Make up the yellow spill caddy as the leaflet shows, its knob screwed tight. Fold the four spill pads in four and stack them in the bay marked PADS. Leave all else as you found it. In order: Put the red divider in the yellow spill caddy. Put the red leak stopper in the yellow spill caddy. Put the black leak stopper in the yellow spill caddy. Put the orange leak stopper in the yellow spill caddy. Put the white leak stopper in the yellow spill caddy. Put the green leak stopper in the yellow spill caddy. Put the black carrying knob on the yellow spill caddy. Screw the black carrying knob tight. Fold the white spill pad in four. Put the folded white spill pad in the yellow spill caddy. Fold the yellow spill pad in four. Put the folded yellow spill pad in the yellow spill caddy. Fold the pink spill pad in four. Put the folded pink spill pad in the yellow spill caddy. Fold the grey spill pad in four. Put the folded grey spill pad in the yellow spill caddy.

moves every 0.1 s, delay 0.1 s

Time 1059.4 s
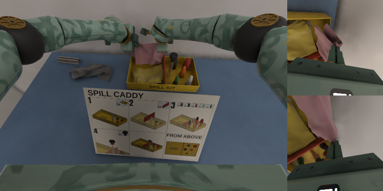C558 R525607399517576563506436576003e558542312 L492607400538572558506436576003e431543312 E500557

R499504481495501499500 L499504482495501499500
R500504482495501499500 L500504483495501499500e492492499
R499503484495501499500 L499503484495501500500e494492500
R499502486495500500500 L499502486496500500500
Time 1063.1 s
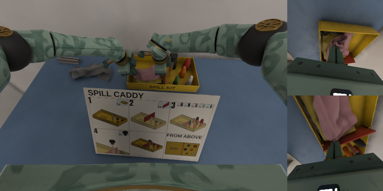C558 R522627368518595525507474596002e562544311 L489628368538590522507474596002e422547311 E500557

R500501498499500500500
R500499499
hold
hold
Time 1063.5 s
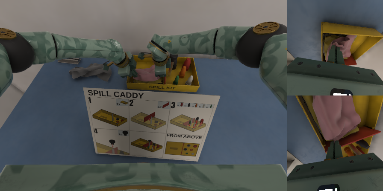C558 R522628367518596523507476597002e562545311 L489630367538590520507476597002e422547311 E500557

R500501498 L500501498499500500500
R500502497499499500500 L500503497
R500503497 L499505496499499501500
R500503497499499500500 L499505495499498501500
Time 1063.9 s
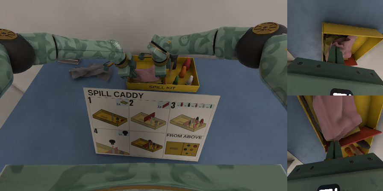C558 R522629366517596522506477597002e562545311 L489631367538591519507477597002e422548311 E500557

R500503496499499500500 L500505494499498500500
R500503496499499500500 L500505494498499500500
R500503496499499500500 L500505495498499500500
R500502497499499500500 L500504496
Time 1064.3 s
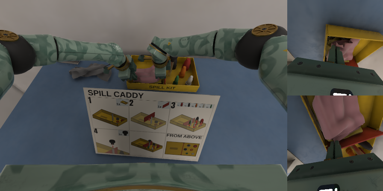C558 R522630365517596521505478597002e562546311 L489634364537591518505479598002e423548311 E500557

R500501498499499500500
hold
hold
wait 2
R500501500500500500513 L500501500500500500513
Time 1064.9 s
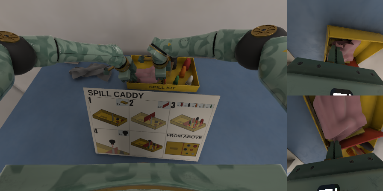C558 R522631364517597520504479598002e562547311 L489634364537591518505479598002e423549311 E500557

R500502500 L500502500
L500502499
R500500499 L500500499
hold
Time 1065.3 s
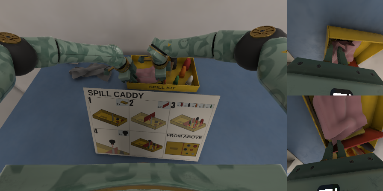C558 R522632364517597520504479598015e562547311 L489635364537591518505479598015e423549310 E500557

hold
hold
R500493500 L499492499
R499486499500500501500 L499484499
R499482498 L498479499500499501500
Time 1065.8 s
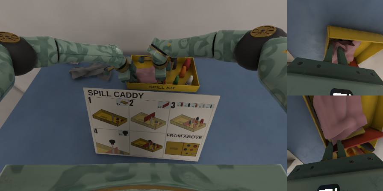C558 R522631364517597520504479598015e562546311 L489634363537591517505479598015e422549310 E500557

R499481498500500501500 L498478498e495481501
R499479498 L497476498500500501500e495479501
R498478498500499501500 L496475498500500502500
R498476497500500502500 L495473498500500503500
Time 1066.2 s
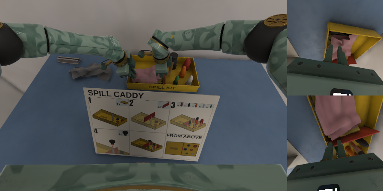C558 R521623364515597520504479598015e565541311 L487625363535592518504479598015e420541311 E500557

R498476496500500502500 L494472497500500503500
R497476496500500502500 L493472497500500504500
R497475496500500502500 L491472497500499505500
R497475496500500503500 L491472497500499505500e499473497
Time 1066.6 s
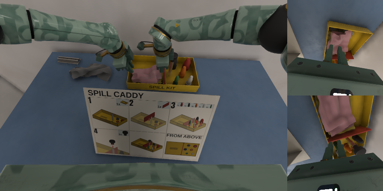C558 R520612363512597521504479598015e569534311 L485613362531593519505479598015e417531310 E500557

R497475495500500503500 L490472497500500506500e500475497
R498475495500500503500 L490473496500500506500
R498476495499500503500 L489475495500499506500
R499477495 L488476495499498506500
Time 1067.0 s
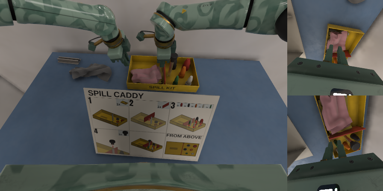C558 R519602361508597521505478598015e572528310 L480601361523595519506479598015e415521309 E500557

R500477495499499502500 L487477496499498506500
R501479495498499503500 L487479495499498505500
R501480496498499503500 L487481494498498505500
R501483496499499503500 L488483495498499505500
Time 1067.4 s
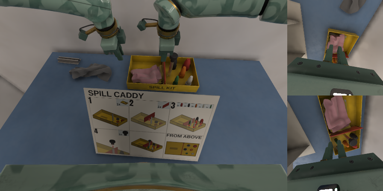C558 R519592359504598519505481598015e576523309 L475591359514597519504480598015e414513306 E500557

R501486496499499502500 L490485496498499504500
R501492497499499501500 L494491497499499503500
R500497499
hold
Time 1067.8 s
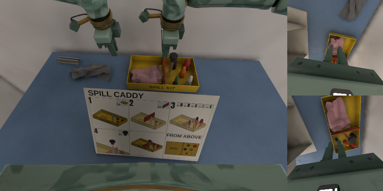C558 R519586357501598518504482598015e578520308 L470586357508598517504482598015e413508304 E500557

hold
hold
hold
B500504499
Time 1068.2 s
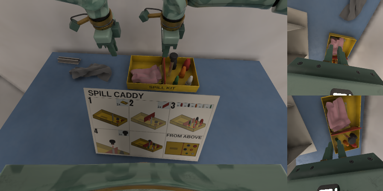C558 R519586358501598518504482598015e578520308 L470586357507598517504483598015e413508304 E500557

B501513497
B502525493
B502537490
B503545488
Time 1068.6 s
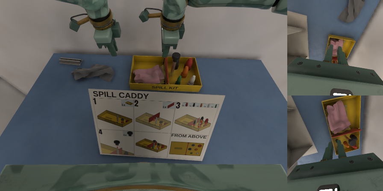C558 R519586358500598518504482598015e579520308 L470586357507598517504483598015e414508304 E500557

B504548487
B503547487
B503542488
B503533491
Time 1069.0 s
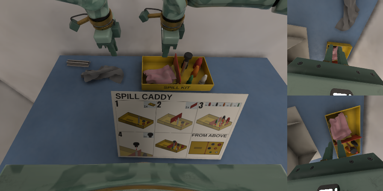C558 R519586357501598518504482598015e580520308 L470586357507598517504483598015e415508304 E500557

B501521494
hold
hold
hold
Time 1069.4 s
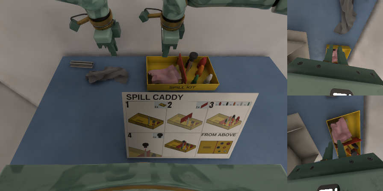C558 R519586358501598518504482598015e579520308 L470586357508598517504483598015e414508304 E500557

hold
hold
R499499499
hold
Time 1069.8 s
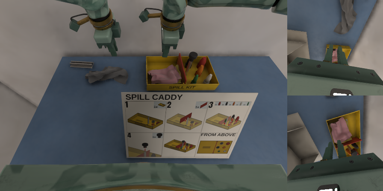C558 R519586357501598518504482598015e579520307 L470586357507598517504483598015e414508304 E500557

hold
hold
hold
R502498499500499500524 L500503501500503501524
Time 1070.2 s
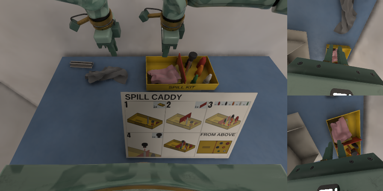C558 R519586357501598518504482598015e578520307 L470586357507598517504483598015e413508304 E500557

R505496498500498500500 L501507502500505502500
R508493497500496499500 L501512503499508502500
R510492496500495499500 L501514504499511503500
R511491495499495499500 L500517505500512503500
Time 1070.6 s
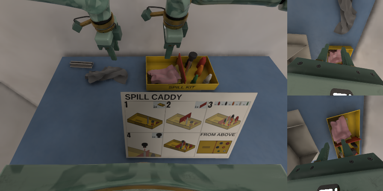C558 R521585357500598518501482598039e580519307 L470589358506599516511483598039e414511306 E500557

R512490495499495499500 L500518506500513504500
R512490495499495499500 L500519506500514504500
R513490496499494499500 L501519506499514504500
R513490496499494499500 L501519506499514504500
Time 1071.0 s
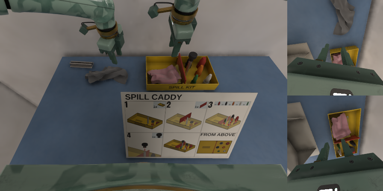C558 R527580355500599517492483598039e585516304 L471598361504599514534486593039e417518308 E500557

R512490495500495499500 L500519506500513504500
R512490495500494499500 L500519506500513504500
R513489495499494499500 L500518506500513504500
R513490495499495499500 L500518507500514504500
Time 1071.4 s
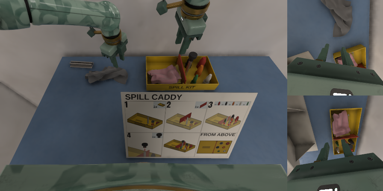C558 R532576353500599517482484597039e590513302 L471606365500599512553490584039e421526311 E500557

R512490496499495499500 L500519507499514504500
R512490496499494499500 L500520506499513503500e512515503
R512490495499494499500 L500521504500514503500
R512490495500494499500 L500523503500514503500
